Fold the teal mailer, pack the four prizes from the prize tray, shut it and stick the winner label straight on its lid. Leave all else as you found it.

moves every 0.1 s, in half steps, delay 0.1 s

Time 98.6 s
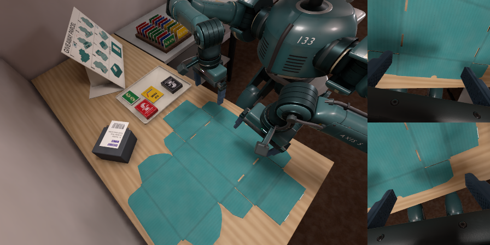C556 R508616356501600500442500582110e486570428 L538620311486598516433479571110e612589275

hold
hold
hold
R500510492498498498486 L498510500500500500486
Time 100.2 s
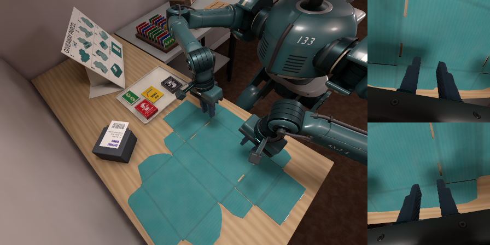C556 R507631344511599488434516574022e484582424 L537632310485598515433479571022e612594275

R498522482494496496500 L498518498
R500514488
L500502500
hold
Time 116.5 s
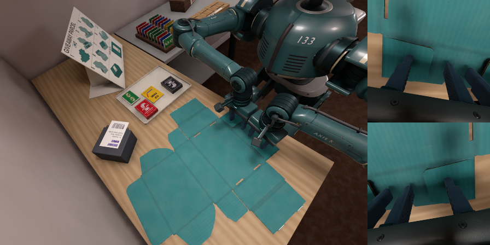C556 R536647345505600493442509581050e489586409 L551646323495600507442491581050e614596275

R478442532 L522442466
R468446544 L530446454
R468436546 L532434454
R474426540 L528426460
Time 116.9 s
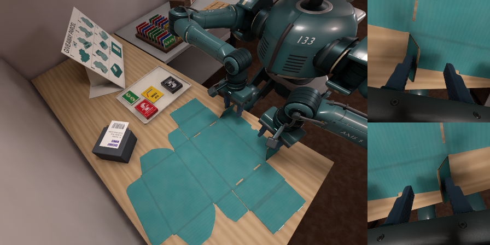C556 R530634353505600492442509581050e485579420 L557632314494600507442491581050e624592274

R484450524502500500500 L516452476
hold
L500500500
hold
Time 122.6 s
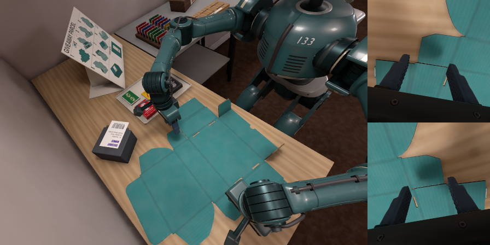C556 R472638337505600493442509581059e486588414 L524637265495600507442491581060e598594278

R510508540 L540508498
R520512576 L574512496
R524514594e474496602 L590514496
R526516594e482498600 L592516496
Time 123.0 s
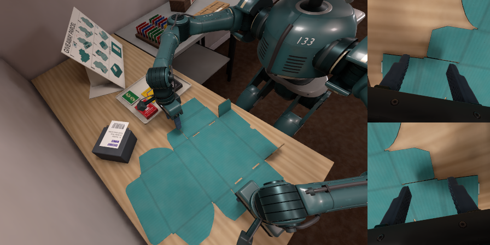C556 R475640349504600493442509581059e481588430 L535639265495600507442491581060e613596275

R526520592 L590518496
R524526586 L584524498
R520536564 L564534502
R518544540 L542542504
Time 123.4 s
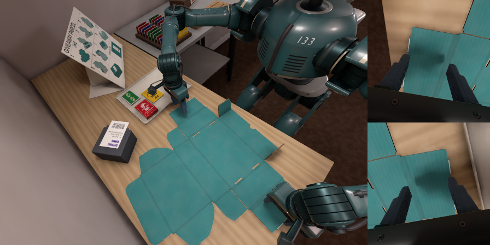C556 R480645368505600492442509581059e479591448 L554644265494600507442491581060e631598274

R510540516 L520540502
R504530504 L504530502
R502514498 L498516502
R502506500
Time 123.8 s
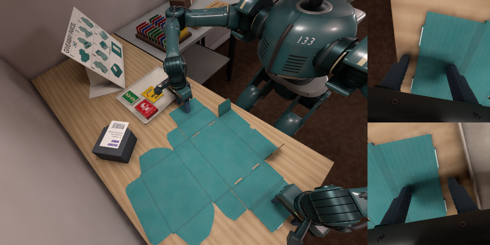C556 R482652371505600493442509581059e479593450 L557650265495600507442491581060e633600275

hold
hold
R506506492 L496506506
R512504484 L492506512
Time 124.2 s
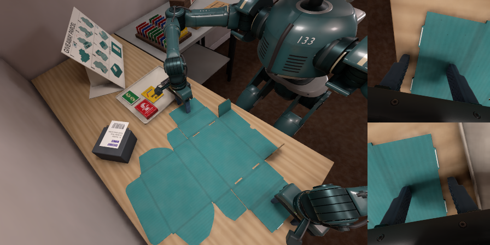C556 R482652371504600493442508581059e479593450 L557650265495600506442492581060e633600275

R516504478 L490504516e494492498
R514502480 L488504518e494494500
R510502486
R504502492
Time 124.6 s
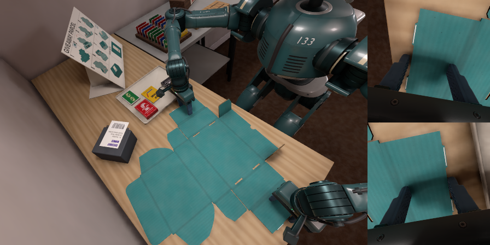C556 R484653368504600494442507581060e479593446 L556651267496600506442493581061e632599275

hold
hold
R504496492 L494498506
R504490492 L494492508
R504486492 L494486508
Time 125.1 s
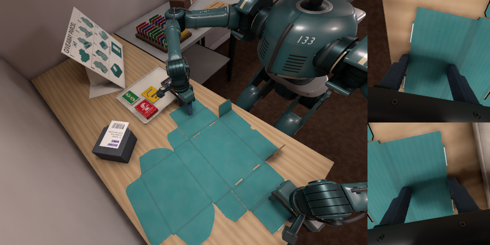C556 R484652368504600494442507581060e479593446 L556650267496600506442493581061e632599275

R506484492 L494484508
hold
hold
hold
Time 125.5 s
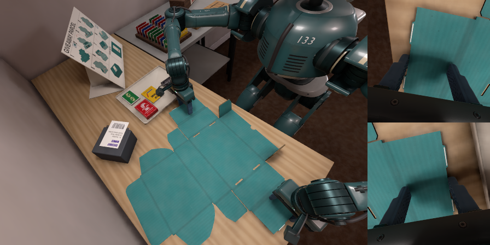C556 R484650368504600494442507581060e479592446 L556648268496600506442493581061e632598275

R506486492 L492486510
R508474488 L490474512
R510470486 L488470514
R512474486 L488474516
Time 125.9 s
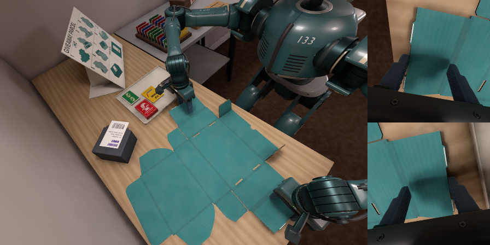C556 R484647367504600494442507581060e479591446 L556645268496600506441493581061e632597275

R510484488 L490484512
hold
hold
hold
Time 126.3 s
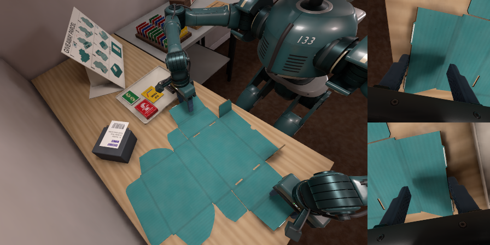C556 R485644366504600494442507581060e479589444 L555642269496600506442493581061e631597274

R496510506 L504512494
R488522518 L512524482
R488536516 L510536484
R494542506 L504542494
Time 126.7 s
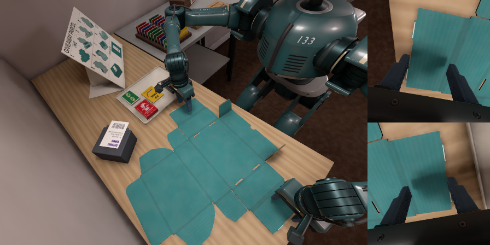C556 R483648369505600493442508581059e479592448 L557646267495600507442492581060e633598275

R504530494 L496528504
R510504486 L490504514
R510478486 L488478516
R512460482 L486460518
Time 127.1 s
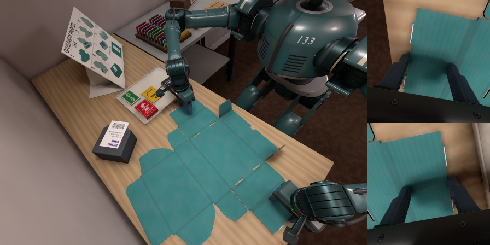C556 R484651368505600494442508581061e479593447 L556650267496600506441492581062e632599275

R516450478e502472482 L484450524
R518448476e504466474 L482448524
R524452468e504474466 L476452532e476478500
R524458464 L474458536
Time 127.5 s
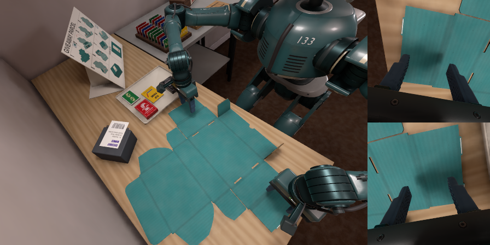C556 R489639361505600493442509581059e480587440 L551638274495600507442491581060e627595274

R510456476 L482456518
R490454488 L486456494
R466470472 L462470478
R448492446 L430490470
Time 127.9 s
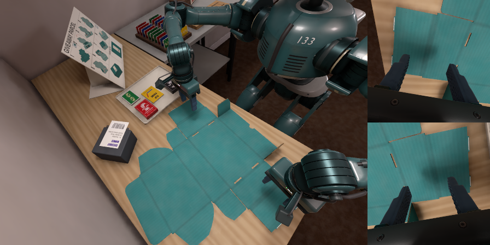C556 R488631357505600493442509581059e481583436 L547629275495600507442491581060e624593274

R442506434 L416508468
R442514432 L416516468
R448534436 L424534472
R456548448 L438550478
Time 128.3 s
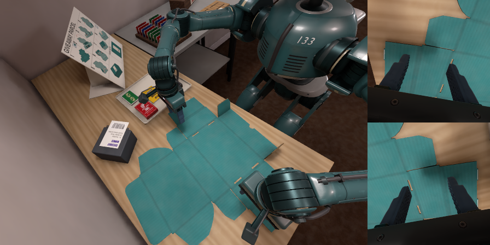C556 R475634341506600493442509581059e485586418 L528632267495600508442491581060e602593277

R474536470 L464538488
hold
L500500498
hold
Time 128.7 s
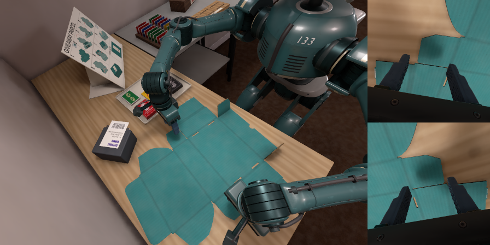C556 R472639337505600493442508581059e486588414 L523637265495600507442491581060e597594278

hold
R508506540 L540506498e548498486
R520512582 L582512496
R524512598 L596512496
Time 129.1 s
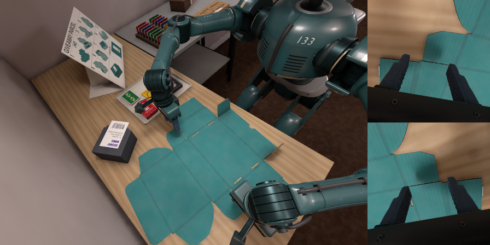C556 R473640346505600493442509581059e482588424 L532638265495600507442491581060e607594276

R524516596 L594514496
R524520592e490502596 L590518498
R524526584 L584524500
R522536564 L566536502
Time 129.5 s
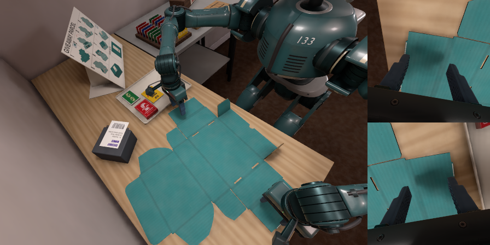C556 R478643364504600492442509581059e479589441 L549641265494600507442491581060e623596274

R518546540 L540544504
R510544516 L518542504
R504530502 L504530504
R502516498 L500516502
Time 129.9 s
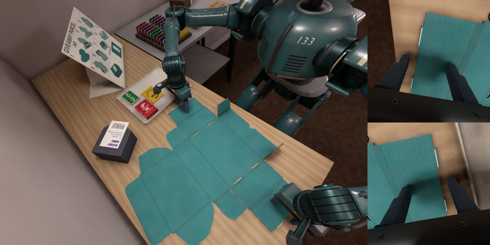C556 R481652371505600493442509581059e479593450 L557650266495600507442491581060e633600275

hold
hold
R508506490 L498506504
R514504482 L494506508
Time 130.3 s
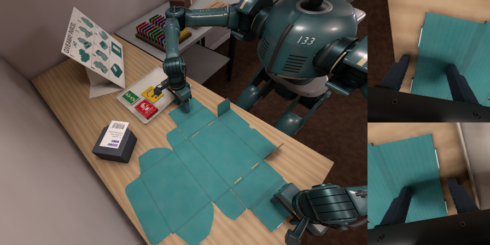C556 R481652371504600493442508581059e479593450 L557650266495600506442492581060e633600275

R518504476 L492504512
R516502476 L492504514e498496500
R510502482 L494504510e500496500
R506502490 L496502506e502498500
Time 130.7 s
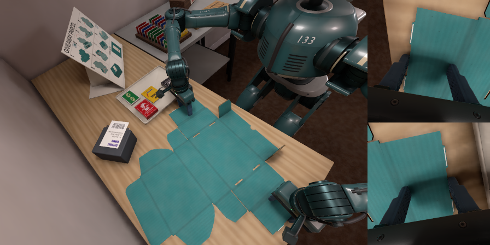C556 R484653368504600494442507581060e479593445 L556650267495600506442493581061e632599275

R506496490 L496496506e502500500
R506488490 L496488506e500498500
R506478492 L494480508e498490498
R508474492 L492476510e496494502
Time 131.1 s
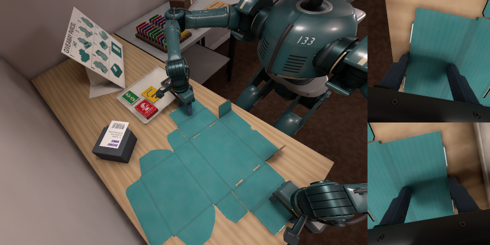C556 R484651367504600494442507581060e479593445 L556649267496600506441493581061e632599275

R510472490 L490474512e492494498
R510470486 L488472514
R512470482 L486470518
R514472482 L484470520
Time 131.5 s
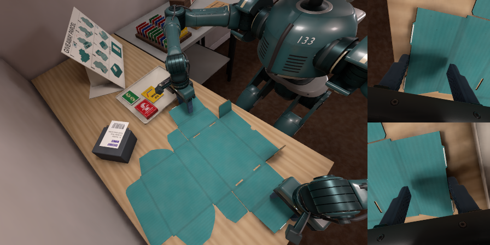C556 R485645366504600494442507581060e479590444 L556643268496600506441493581061e631597274

R516474480 L484474522
R516478478 L484478522
R512486484 L488488516
hold
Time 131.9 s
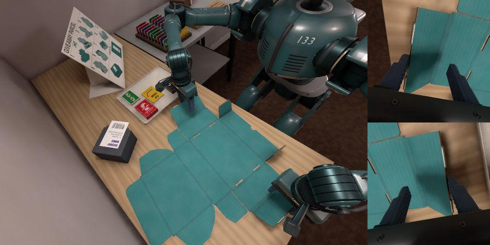C556 R487639363504600494442507581060e480587441 L553637271496600506442493581061e629595274

hold
L496500504502500502500
hold
R502502498 L498502502
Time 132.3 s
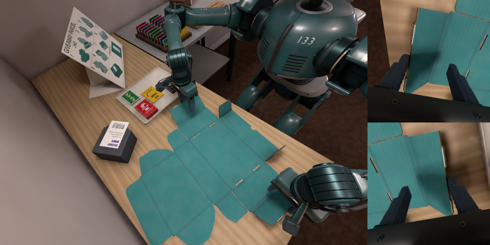C556 R487639363504600494442508581060e480587441 L553637272495600506442492581060e629595274

R492508510 L506508490
R484518524 L516516476
R480530528 L520530472
R482540524 L516542476
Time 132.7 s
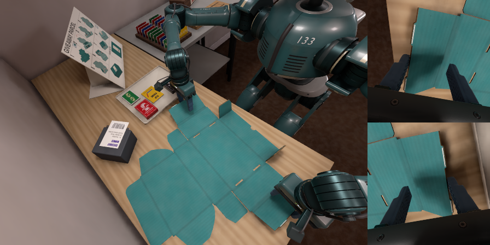C556 R485642366505600493442509581059e479588444 L555640268495600507442492581060e631596274

R490548514 L510548486
R496548506 L504546494
R498528500 L502528498
hold
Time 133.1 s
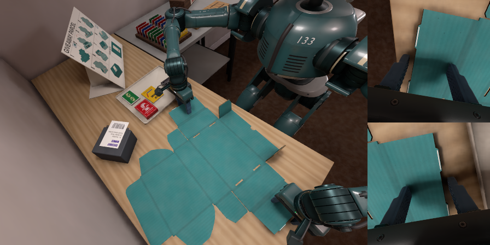C556 R483652369505600493442509581059e479593448 L557650266495600507442491581060e633599275

L500500500
R500500500
R502500498 L498500502
R506500492e500494490 L492500508
R512496486e500490486 L488496514
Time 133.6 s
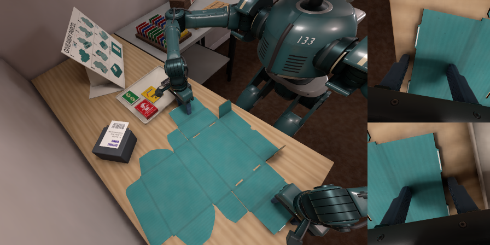C556 R483652369505600493442509581059e479594447 L557650266495600507442491581060e633599275

R510484486 L490484514
R508470490 L490470512
R512458484 L488460518
R516456480 L484456522
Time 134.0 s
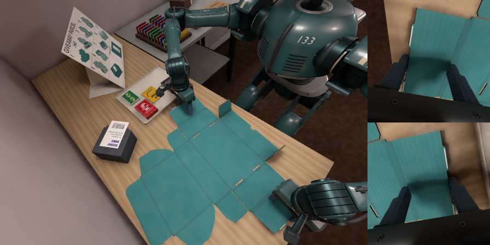C556 R485649366505600493442508581060e479591445 L555647268495600506441492581061e631598275

R520460474 L480458526
R522462470 L478462530
R526468464 L476470536e476484500
R524472466 L474474534
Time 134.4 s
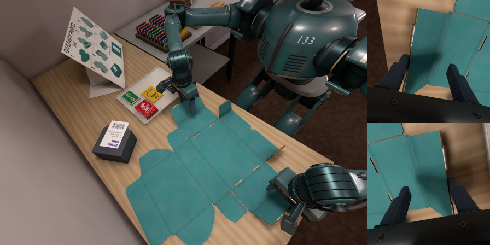C556 R488639361505600493442508581059e480587440 L552637273495600506442492581060e627596274

R510466480 L482464516
R488458492 L488456492
R464468476 L464470474
R446488448 L434492466
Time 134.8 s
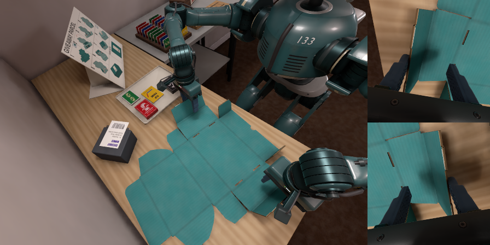C556 R490632357505600493442508581059e481584435 L548630276495600506442492581060e623593274

R438506432 L416506464
R440516430 L414516468
R448536438 L422536474e422502518
R456552448 L436554478
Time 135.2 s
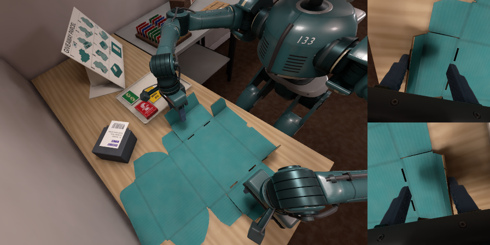C556 R477631344505600493442509581059e484584421 L532629268495600507442491581060e606592276

R474540468 L462540486
hold
hold
hold
